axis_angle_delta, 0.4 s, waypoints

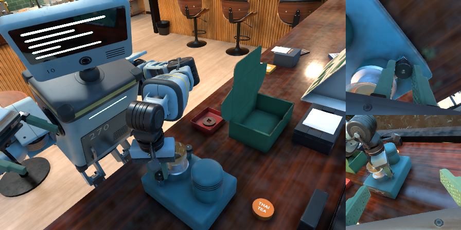R 344 -283 322, 77 49 -42, 51 -86 -7, 110. L 494 -81 131, 0 0 -100, -78 -62 0, 26. Base. Camera 846 -325 650, -58 55 -60, 74 66 -12

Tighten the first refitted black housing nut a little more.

left position: 0.0 0.0 0.0; rotation: 0.00 0.00 -1.00 18.9; gripper: 1.5
base: 0.0 0.0 0.0
